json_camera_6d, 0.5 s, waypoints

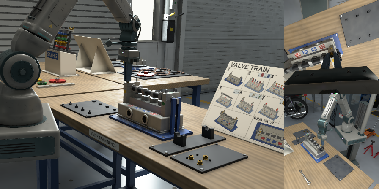R -61 -68 1471, -5 98 21, -42 -21 88, 12. Base. Camera 1244, 4 -98 -21
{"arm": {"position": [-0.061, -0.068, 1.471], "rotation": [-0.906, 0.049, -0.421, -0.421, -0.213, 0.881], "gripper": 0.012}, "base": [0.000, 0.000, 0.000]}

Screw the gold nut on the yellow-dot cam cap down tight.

{"arm": {"position": [-0.061, -0.068, 1.471], "rotation": [-0.983, -0.082, 0.166, 0.179, -0.204, 0.962], "gripper": 0.000}, "base": [0.000, 0.000, 0.000]}
